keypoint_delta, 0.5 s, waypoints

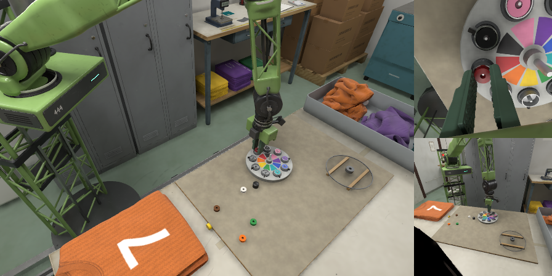R 193 705 678, 0 100 0, 59 0 -81, 19. Base. Camera 741, 0 68 73, 100 1 0

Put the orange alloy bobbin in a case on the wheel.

R500495500491500513509500488 B500500500
